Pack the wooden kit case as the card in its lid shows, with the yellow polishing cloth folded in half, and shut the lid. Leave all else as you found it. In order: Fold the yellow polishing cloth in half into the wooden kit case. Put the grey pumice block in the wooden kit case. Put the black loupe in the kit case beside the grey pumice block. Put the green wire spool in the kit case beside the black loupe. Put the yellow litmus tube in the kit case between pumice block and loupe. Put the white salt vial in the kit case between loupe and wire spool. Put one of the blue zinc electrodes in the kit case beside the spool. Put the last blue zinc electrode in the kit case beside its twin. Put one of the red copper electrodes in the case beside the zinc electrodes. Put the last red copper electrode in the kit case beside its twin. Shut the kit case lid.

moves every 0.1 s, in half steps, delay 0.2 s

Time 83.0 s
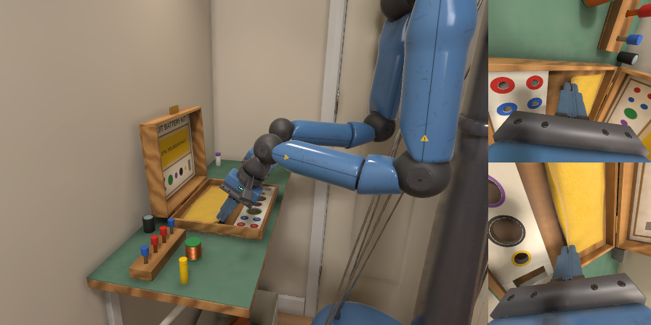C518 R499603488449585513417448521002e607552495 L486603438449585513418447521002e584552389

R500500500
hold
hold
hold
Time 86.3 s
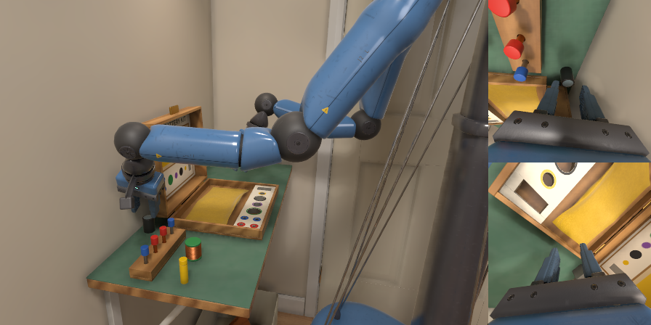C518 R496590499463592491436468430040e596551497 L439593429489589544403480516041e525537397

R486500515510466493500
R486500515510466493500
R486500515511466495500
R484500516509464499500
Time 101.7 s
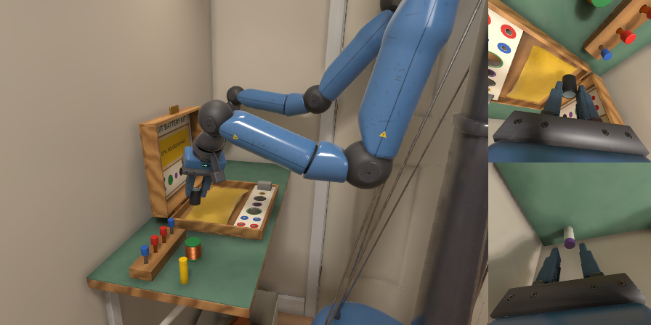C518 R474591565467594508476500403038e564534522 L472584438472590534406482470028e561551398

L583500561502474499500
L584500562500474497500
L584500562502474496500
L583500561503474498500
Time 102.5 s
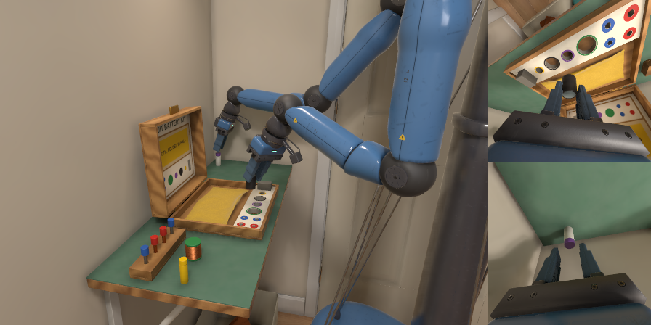C518 R474591565467594508476500403038e564534522 L508585464462590521425484436028e578552391

L510532507
L500516500
hold
hold
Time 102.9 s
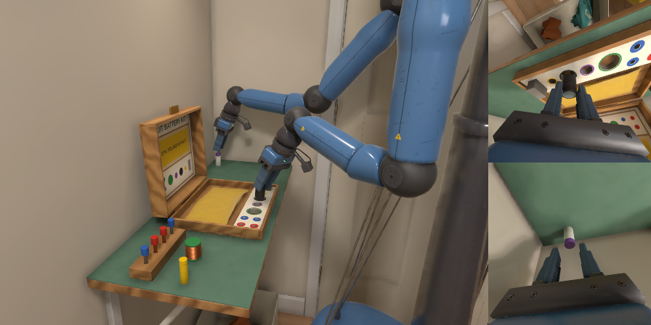C518 R474591565467594508476500403038e564534522 L513594468461590518431485429028e578552390

hold
L500500500502498499500
L500502500505498494500
L500504500507500493500
L500508500
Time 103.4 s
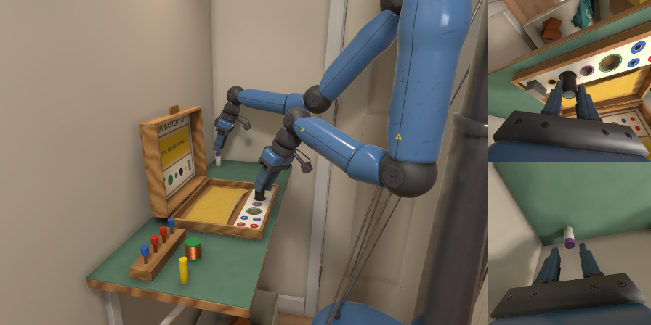C518 R474591565467594508476500403038e564534522 L513594468461590519431485429028e578552390

L500512500502500499500
L500512500
L500510500
L500508500
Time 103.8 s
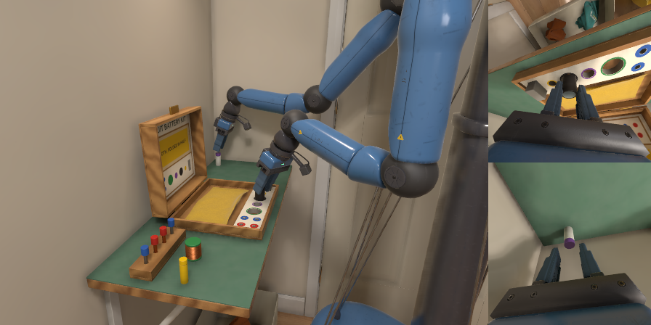C518 R474591565467594508476500403038e564534522 L513596468465591522431490429028e578552390

L500508500
L500508500
L500508500
hold
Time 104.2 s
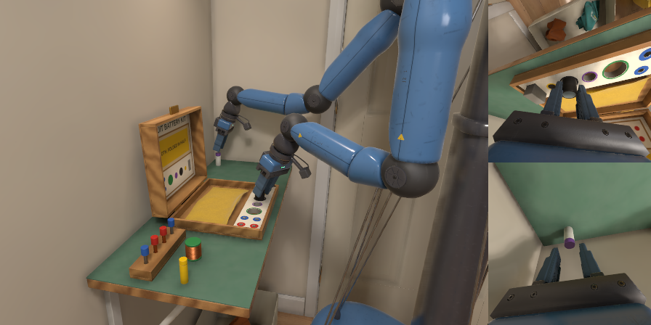C518 R474591565467594508476500403038e564534522 L513599468465591522431490428028e578552389

L500502500
hold
hold
L500502500500500500510
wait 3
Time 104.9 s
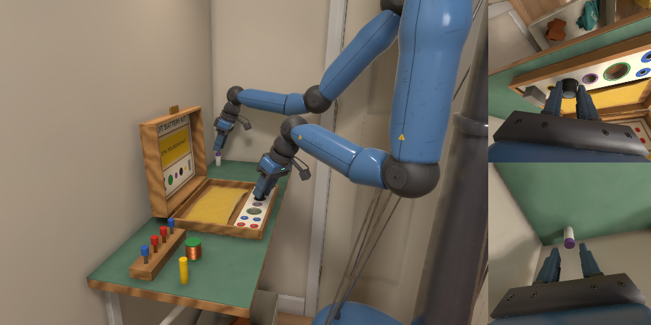C518 R474591565467594508476500403038e564534522 L513599468464591522431490428028e578552389

hold
hold
L502490499
L502468499
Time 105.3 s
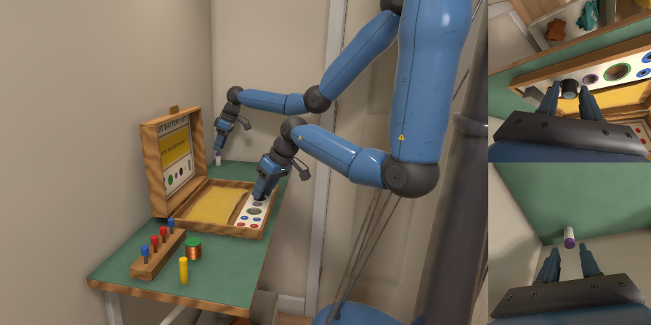C518 R474591565467594508476500403038e564534522 L513600468464591522431490428038e578552389

L493454487499496498514
L476456463498488494500
L460470438499482491500
L449490423500480490500
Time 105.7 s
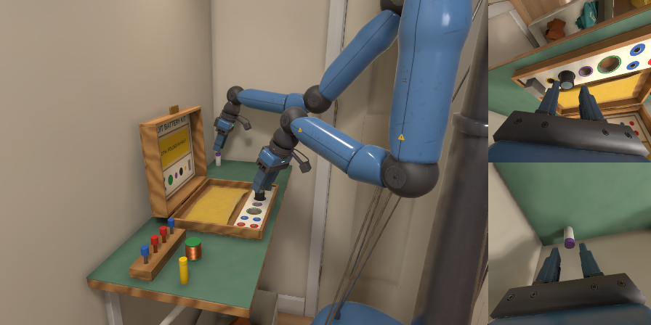C518 R474591565467594508476500403038e564534522 L512593466465591521432491427038e578552390

L446504415499480491500
L446506415499482491500
L446506415500482493500
L446506415498480494500
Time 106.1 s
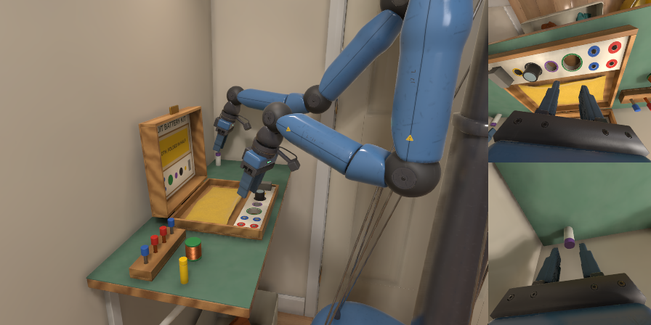C518 R474591565467594508476500403038e564534522 L501591449469594516443495418045e580552390

L448508417497480492500
L446508418499482491500
L445506417497482492500
L446506415497480492500
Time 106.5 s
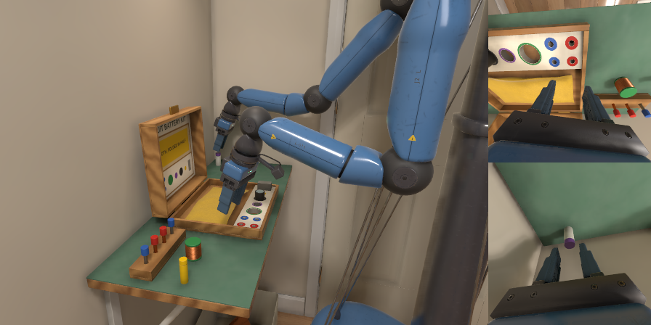C518 R474591565467594508476500403038e564534522 L489592431473596511455498411052e578552393

L448506417497480492500
L448506421497482492500
L455504431498484494500
L471502452499488496500
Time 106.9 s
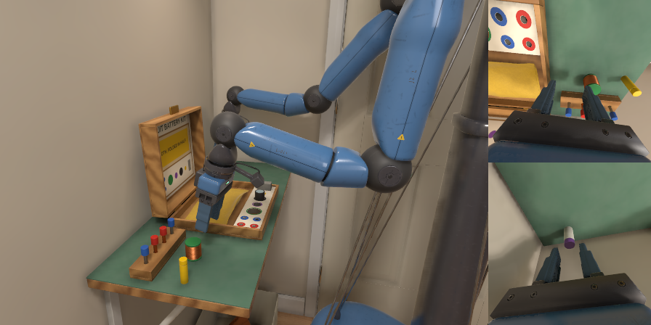C518 R474591565467594508476500403038e564534522 L477594412478597507469500405052e569552395

L483502473
hold
L499498498
hold
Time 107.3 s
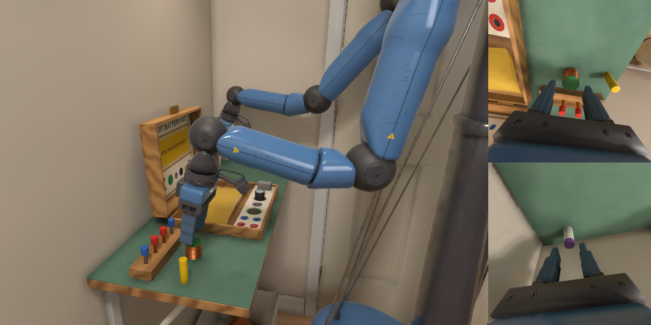C518 R474591565467594508476500403038e564534522 L471595403481598505475500403052e561551395

hold
L502520499
L503538500500498500500
L503534500
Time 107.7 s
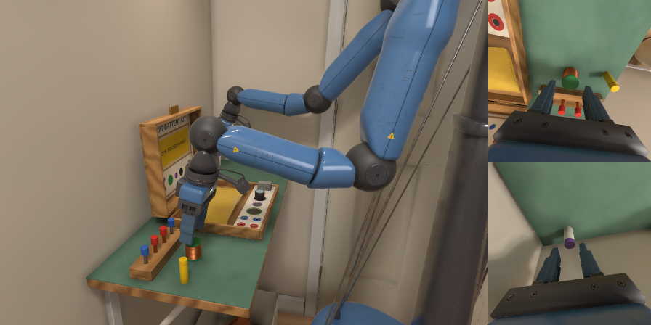C518 R474591565467594508476500403038e564534522 L471595403481598505475500403052e561551395

L502520499
L502508499
hold
L500500500
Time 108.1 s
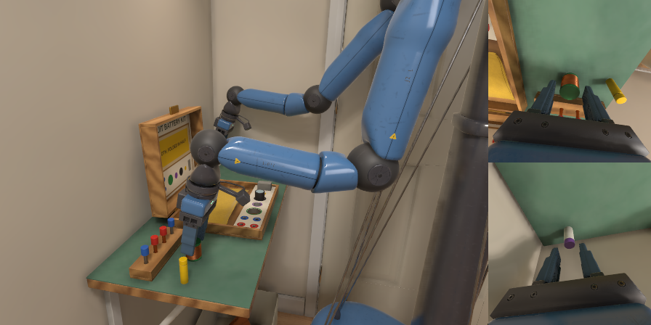C518 R474591565467594508476500403038e564534522 L472602403481598505476500403052e562552395

L500500500500500500460
L500500500500500500460
L500498500500500500460
hold
L500500500500500500460
L500500500500500500464
